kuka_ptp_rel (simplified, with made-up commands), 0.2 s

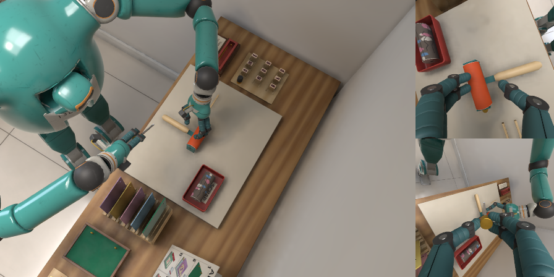R joints 75 47 -45 108 108 -69 -19, 383 38 260, -16 71 -68, 5 70 72, 10, tips 0 -14 144, 12 14 146, -12 13 146. L joints 44 66 -31 112 83 -82 37, 435 235 95, 13 -33 -94, -97 14 -18, 48, tips 0 33 146, 12 -32 146, -12 -32 146. Torso joints 482. Base. Camera 740 -150 1412, -17 28 -94, 72 69 7

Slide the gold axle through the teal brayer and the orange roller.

R: GRIP(0.0)
L: PTP_REL {A1 1.59, A2 0.13, A3 -1.39, A4 1.19, A5 -0.05, A6 -2.23, A7 -5.71}
L: GRIP(46.6)
L: SET_middle({middle_x 0.0, middle_y 1.2, middle_z 0.0})
